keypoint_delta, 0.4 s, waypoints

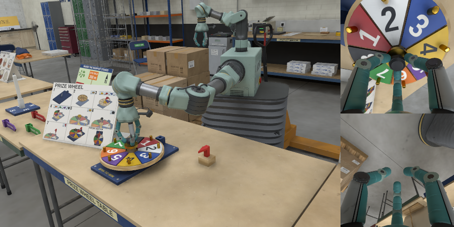R 214 274 2115, 0 100 0, -52 0 -85, 30, tips 0 -23 147, 20 12 147, -20 12 147. L -193 501 1058, 0 100 0, 36 0 -93, 32, tips 0 25 147, 20 -13 147, -21 -12 147. Base. Camera 1404, -2 35 94, 100 6 0

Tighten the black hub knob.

R500500500502500504497500496t500500500i500500500m500500500 L498501500469500519534500482t500482492i479513487m521512488 B500500500
